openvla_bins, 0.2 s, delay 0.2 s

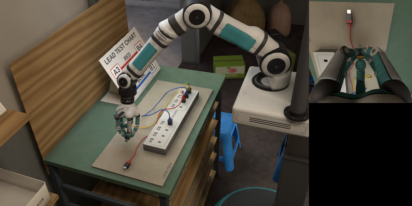R -120 135 1584, -2 93 38, -23 -37 90, 18, tips 0 -14 146, 14 -5 147, 11 12 151, 13 -17 93, -15 -6 150. Base. Camera 1122, -8 -81 -58

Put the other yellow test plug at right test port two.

138 113 145 153 132 117 5 128 128 128 128 128 128 128 128 128 128 128 128 128 128 128 128 128 128
